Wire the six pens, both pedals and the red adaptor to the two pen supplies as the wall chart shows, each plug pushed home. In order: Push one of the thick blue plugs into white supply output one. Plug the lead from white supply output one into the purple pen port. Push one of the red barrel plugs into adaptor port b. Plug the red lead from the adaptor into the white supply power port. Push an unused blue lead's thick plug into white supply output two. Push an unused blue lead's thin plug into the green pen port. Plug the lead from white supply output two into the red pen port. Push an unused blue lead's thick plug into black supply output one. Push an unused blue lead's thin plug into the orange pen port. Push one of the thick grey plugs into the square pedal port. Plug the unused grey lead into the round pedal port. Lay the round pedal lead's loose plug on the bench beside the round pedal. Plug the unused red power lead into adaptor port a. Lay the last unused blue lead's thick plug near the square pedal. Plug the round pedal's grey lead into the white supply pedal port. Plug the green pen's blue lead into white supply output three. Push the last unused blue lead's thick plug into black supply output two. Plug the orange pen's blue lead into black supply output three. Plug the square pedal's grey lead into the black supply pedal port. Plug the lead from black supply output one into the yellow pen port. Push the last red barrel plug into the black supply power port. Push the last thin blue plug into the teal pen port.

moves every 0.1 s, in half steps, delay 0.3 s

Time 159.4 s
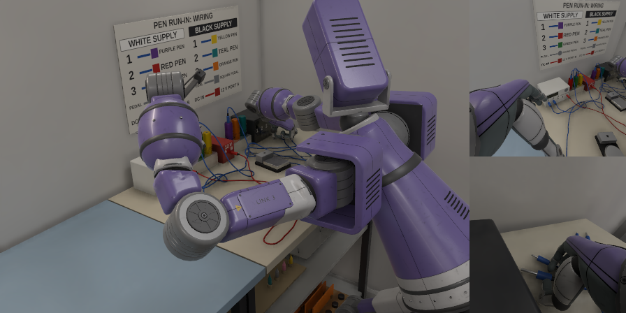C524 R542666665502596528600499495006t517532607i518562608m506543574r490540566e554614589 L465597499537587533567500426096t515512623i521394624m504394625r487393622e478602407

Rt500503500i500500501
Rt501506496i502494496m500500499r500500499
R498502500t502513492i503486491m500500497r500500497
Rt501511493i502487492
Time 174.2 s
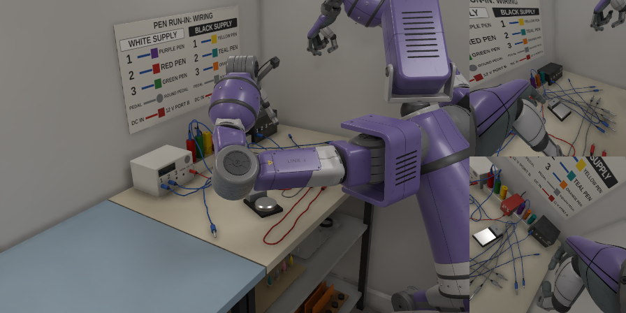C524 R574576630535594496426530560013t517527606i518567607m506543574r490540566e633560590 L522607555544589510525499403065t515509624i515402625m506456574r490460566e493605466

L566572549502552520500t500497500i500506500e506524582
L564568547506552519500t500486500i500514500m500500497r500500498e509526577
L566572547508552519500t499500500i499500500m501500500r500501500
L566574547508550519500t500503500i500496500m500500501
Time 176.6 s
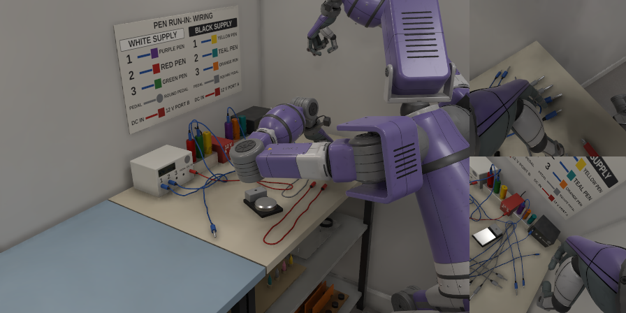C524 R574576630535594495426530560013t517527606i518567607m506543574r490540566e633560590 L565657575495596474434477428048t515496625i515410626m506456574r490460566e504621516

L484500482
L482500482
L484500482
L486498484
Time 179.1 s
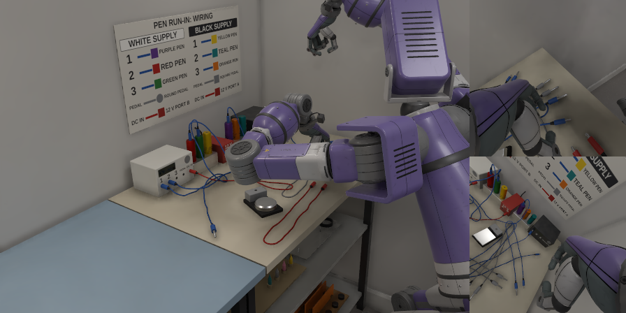C524 R574576630534594495426530560013t517527606i518567607m506543574r490540566e633560590 L561652576500599485433488426021t516479607i517430608m506456574r490460566e501621509

L493518513509500495500t500504500i500502500m501500500r499500500
L493516513507500495500t501498501m500500501r500500501
L497510508t501494499i501504499m500500499r500500499
L498504504502500500500t500499501i500499501m499500500r501500500
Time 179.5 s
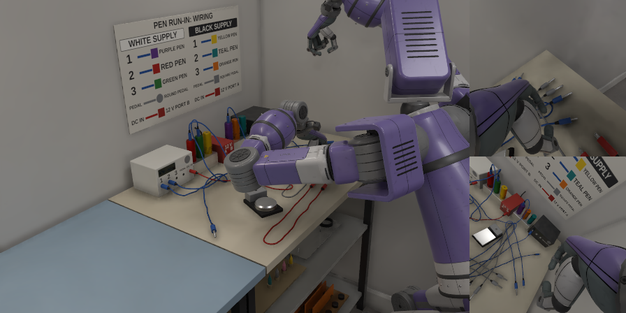C524 R574576630534594495426530560013t517527606i518567607m506543574r490540566e633560590 L560655579504600492433497426011t517473605i518437606m506456573r490460565e500625507

Lt500499500
Lm500500501r500500501
L502502498500502500500
L509508493500512500500
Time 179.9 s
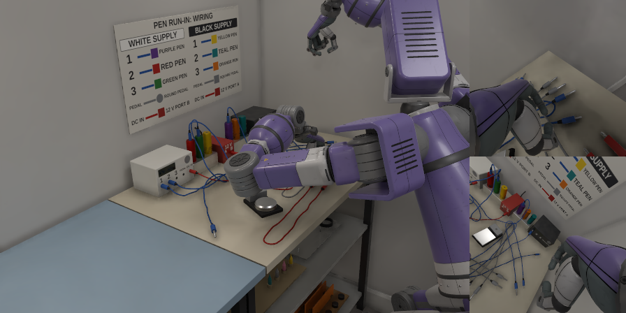C524 R574576630534594495426530560013t517527606i518567607m506543574r490540566e633560590 L559657581505600495433500426009t517471606i518437607m506457573r490460565e501626506

L518516486500524500500t500501500
L520520486500530500500
L518520486500530500500
L515522488500524500500
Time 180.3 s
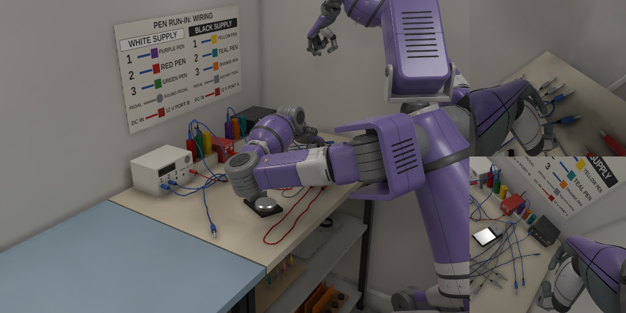C524 R574576630535594495426530560013t517527606i518567607m506543574r490540566e633560590 L560658580505600495429500430010t517471606i518435608m506457574r490460566e501627506

L509526491500516500500
L505524493500508500500
L504518496
L502510498
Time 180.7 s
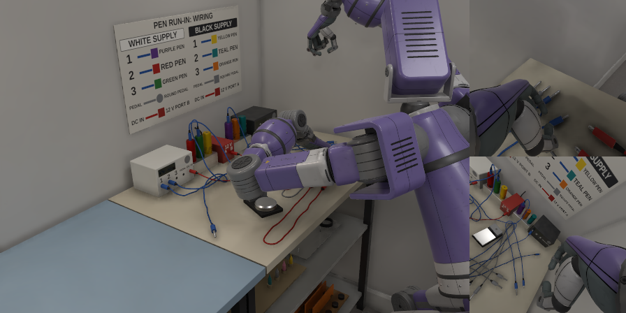C524 R574576630535594495426530560013t517527606i518567607m506543574r490540566e633560590 L564663577504600494417500444010t517471606i518435608m506457574r490460566e503630508

hold
hold
hold
L500502500
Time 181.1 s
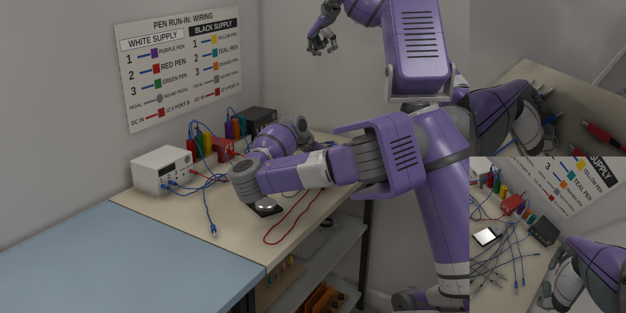C524 R574576630534594495426530560013t517527606i518567607m506543574r490540566e633560590 L565666576504600494416500446010t517471606i518435608m506457574r490460566e503631507

L500504500
L500506500
L500506500
L500506500
L500506500
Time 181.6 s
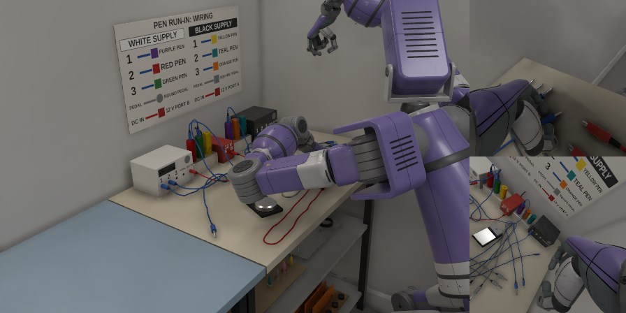C524 R574576630534594495426530560013t517527606i518567607m506543574r490540566e633560590 L565667576504600494416500446010t517471606i518435608m506457574r490460566e503631507

L500500500
hold
Li499499500
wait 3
L498502500
L498504500
Li499500501
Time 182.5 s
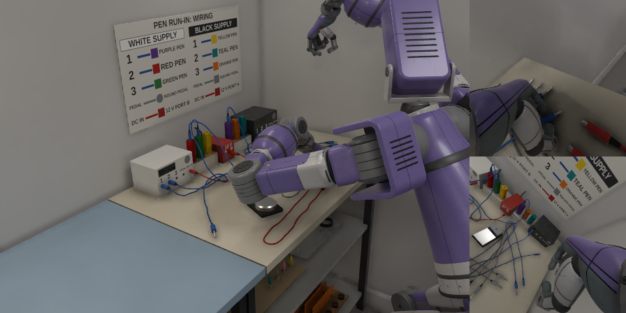C524 R574576630534594495426530560013t517527606i518567607m506543574r490540566e633560590 L565667577504600494416500446011t517471606i517435607m506457574r490460566e503632507

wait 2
Lt500495501i500504501
L500502500t500495500
Li501505500
Li501505500
Lt500499500i501505500
Lt500499500i500505500
Lt500497500i500504500
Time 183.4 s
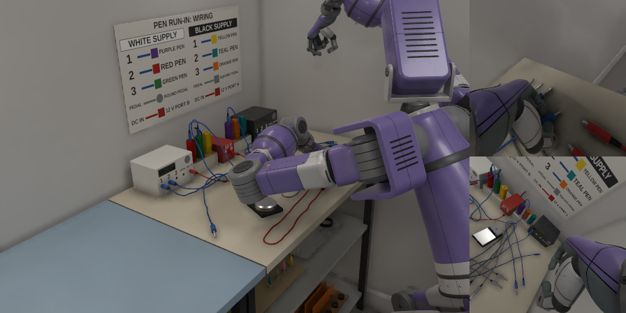C524 R574576630534594495426530560013t517527606i518567607m506543574r490540566e633560590 L565667577504600494416500446004t518467606i518439608m506457574r490460566e503632507

Lt500498498i500503498
Lt501489494i502510494m500500497r500500498
Lt503482489i504516489r500500497
Lt503481488i504517488m500500497
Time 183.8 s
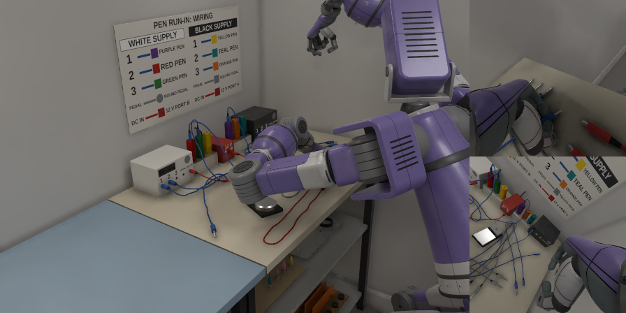C524 R574576630534594495426530560013t517527606i518567607m506543574r490540566e633560590 L565667577504600494416500446001t517466606i518443608m506457574r490460566e503632507

Lt503480488i504518488m500500497r500500497
Lt503481489m500500497r500500497
Lm500500497
Lm500500497r500500497
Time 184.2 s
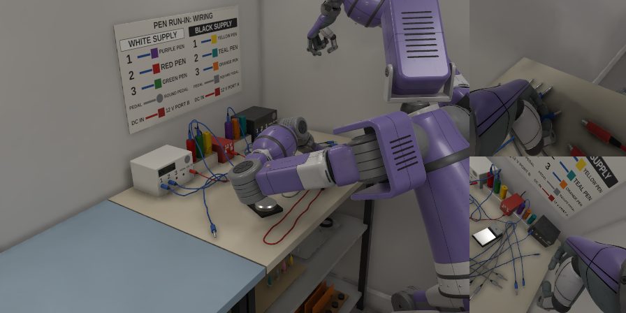C524 R574576630534594495426530560013t517527606i518567607m506543574r490540566e633560590 L565667577504600494416500446000t517463604i519444606m506457571r490460563e503632507

L500496500
L500486500i504519488m500500497r500499497
L500470500
L500456500
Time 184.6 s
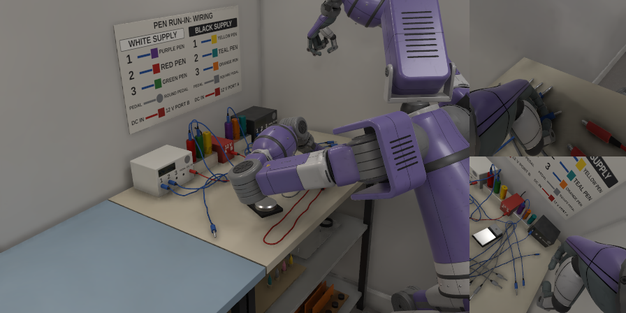C524 R574576630534594495426530560013t517527606i518567607m506543574r490540566e633560590 L565667577504600494416500446000t517463605i519444606m506457567r490460559e503632507

L491448511506496503500i504519487m500499498r500499499
L476442533515490508500
L458444553522486514500
L448448571526482517500r500499499
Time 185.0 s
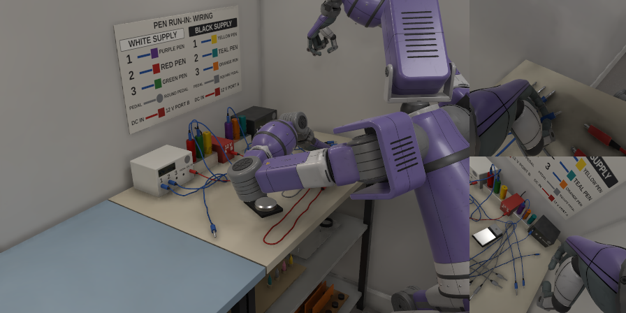C524 R574576630535594495426530560013t517527606i518567607m506543574r490540566e633560590 L564660577503600495416500446000t517463605i519445607m506456564r490459557e502628508

L443454577531478521500
L443458579533474524500e499470512
L443462577534474528500
L445464577532474531500
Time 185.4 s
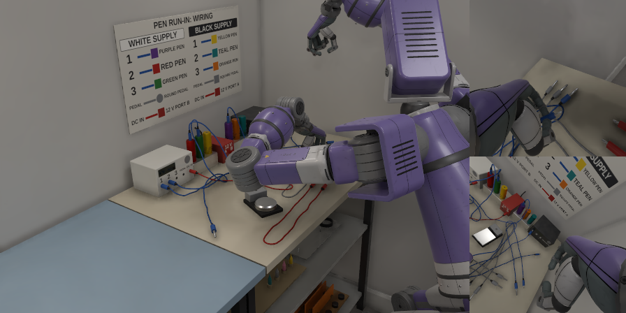C524 R574576630535594495426530560013t517527606i518567607m506543574r490540566e633560590 L555649589493599510422501437000t517463605i519445607m506456563r490457556e502622511

L446468575532474531500
L450468572530474533500
L452470570528474535500
L452470572528474535500
